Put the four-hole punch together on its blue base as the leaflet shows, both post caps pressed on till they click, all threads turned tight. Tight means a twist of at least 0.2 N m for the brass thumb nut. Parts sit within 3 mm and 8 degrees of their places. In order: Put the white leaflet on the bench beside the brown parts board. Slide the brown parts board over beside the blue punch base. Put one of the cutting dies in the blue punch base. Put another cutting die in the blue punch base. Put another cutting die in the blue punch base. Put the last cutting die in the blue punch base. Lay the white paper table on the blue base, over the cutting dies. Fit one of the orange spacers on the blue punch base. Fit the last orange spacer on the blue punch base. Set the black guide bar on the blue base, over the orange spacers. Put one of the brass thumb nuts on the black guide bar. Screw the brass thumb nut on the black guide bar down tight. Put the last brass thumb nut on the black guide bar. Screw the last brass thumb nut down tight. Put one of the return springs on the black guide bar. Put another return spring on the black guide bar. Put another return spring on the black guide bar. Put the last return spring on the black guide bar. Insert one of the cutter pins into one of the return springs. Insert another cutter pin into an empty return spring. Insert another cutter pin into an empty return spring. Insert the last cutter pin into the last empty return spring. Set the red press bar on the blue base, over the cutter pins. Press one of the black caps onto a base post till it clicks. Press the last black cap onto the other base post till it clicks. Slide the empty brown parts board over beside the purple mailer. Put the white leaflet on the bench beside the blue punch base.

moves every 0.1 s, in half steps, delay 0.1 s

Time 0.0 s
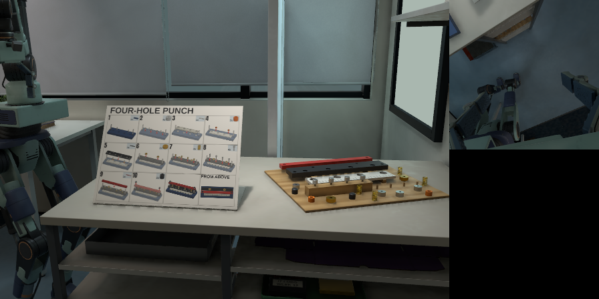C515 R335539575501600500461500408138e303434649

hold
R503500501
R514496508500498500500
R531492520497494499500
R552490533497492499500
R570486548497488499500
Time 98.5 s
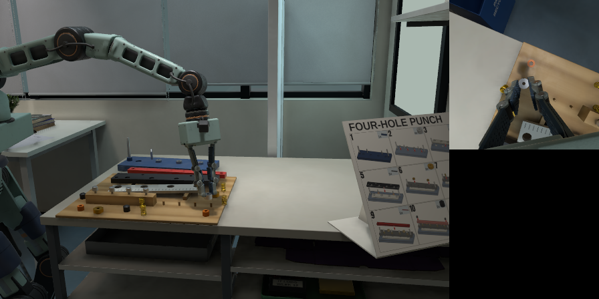C515 R488592516511598483412502452020e399496548

R443480591500484500500
R437486598501482502500e464410535
R434492601501480502500e463422536
R433496603501480502500e465434542
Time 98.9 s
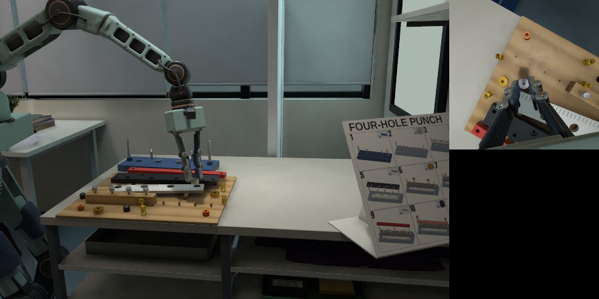C515 R477587534514598484418502442020e392475555

R433498603501482502500e468444545
R435498603501482502500e469452547
R435500603501482502500e471458546
R435502603501482502500e471464546
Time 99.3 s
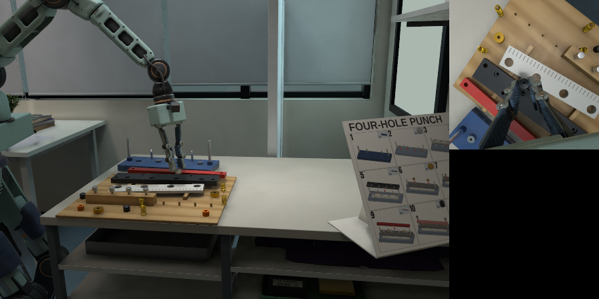C515 R464586553516598486426502432020e384461565

R435502603501482502500
R436504600501480502500
R435504603501480502500
R435506603501482502500
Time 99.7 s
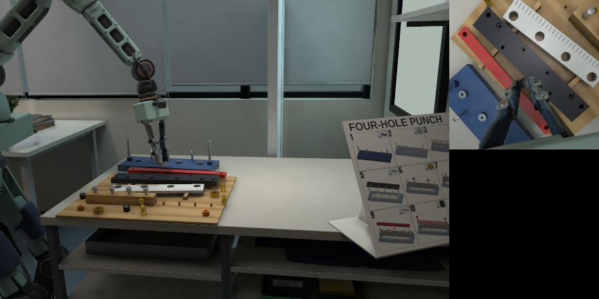C515 R447587578518598488438502421020e377454576

R437508602501482502500
R436510600501480502500
R436512600501480502500
R439514597500482500500
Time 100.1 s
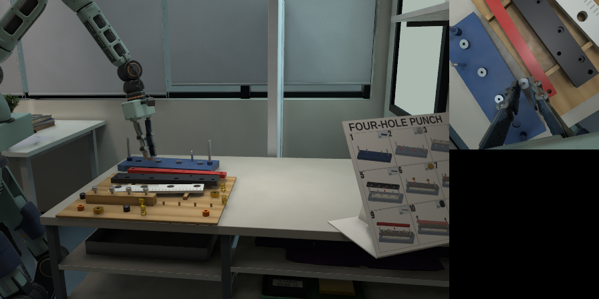C515 R433589600519598491451501413020e371450588

R447516585500486500500e483502545
R458516568501488502500
R472516543501492502500
R484514525500494500500
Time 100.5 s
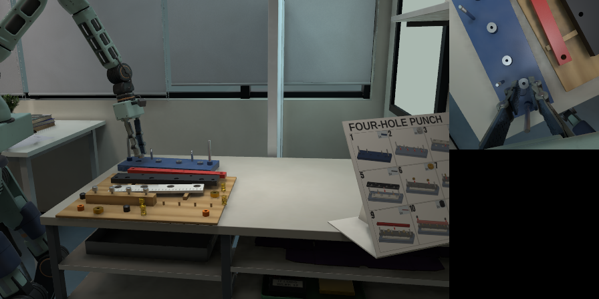C515 R422592617520598492460501408020e367450599

R494510511
hold
hold
R500498500
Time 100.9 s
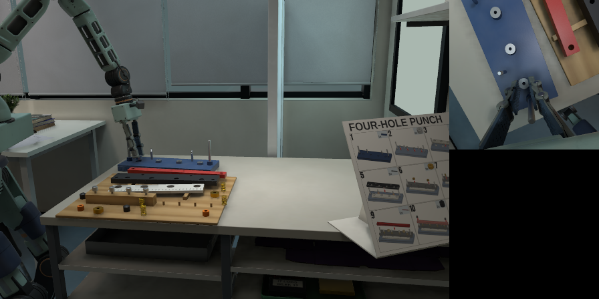C515 R419594622520598493463501407020e367451602

hold
hold
hold
R496504501
R493506503
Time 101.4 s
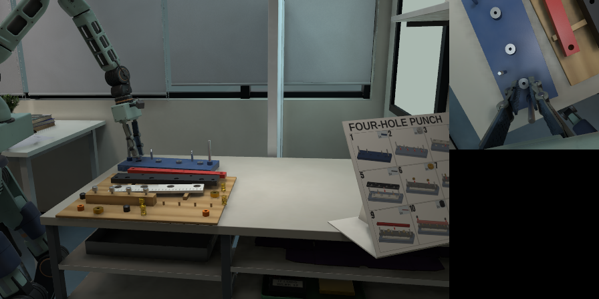C515 R419594622520598493463501407020e367451601

R494506502
R498506501
R500506500
R501504502
